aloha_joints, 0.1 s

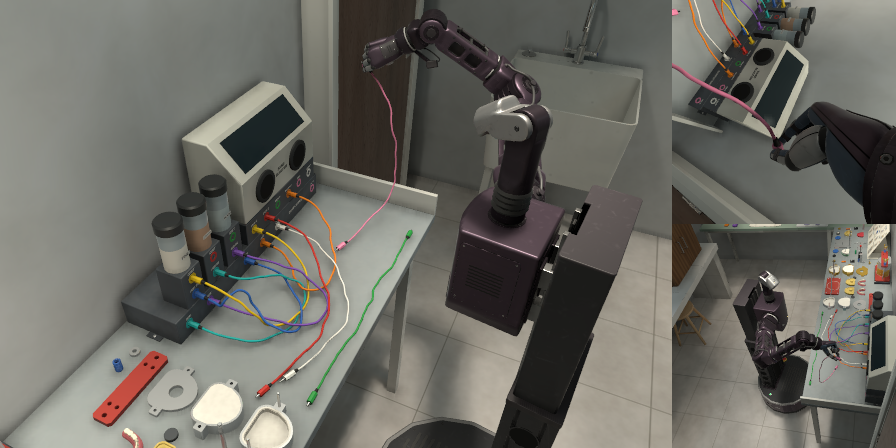R joints 136 66 -102 86 101 -66 -64, 545 -354 443, 69 -40 -60, 41 90 -13, 1, tips 14 29 104, 13 49 106, 6 38 53, -8 36 47, -18 35 42. Torso joints 663. Base. Camera -119 849 1012, 42 -66 -62, -84 -54 0
[2.378, 1.147, -1.777, 1.505, 1.757, -1.146, -1.122, 0.02, 0.014, 0.029, 0.104, 0.013, 0.049, 0.106, 0.006, 0.038, 0.053, -0.008, 0.036, 0.047, -0.018, 0.035, 0.042, 0.663, 0.000, 0.000, 0.000]

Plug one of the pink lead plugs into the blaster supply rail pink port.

[2.316, 1.198, -1.822, 1.602, 1.736, -1.094, -1.118, 0.00, 0.017, 0.053, 0.093, 0.018, 0.024, 0.093, 0.006, 0.037, 0.053, -0.008, 0.036, 0.047, -0.018, 0.035, 0.043, 0.662, 0.000, 0.000, 0.000]
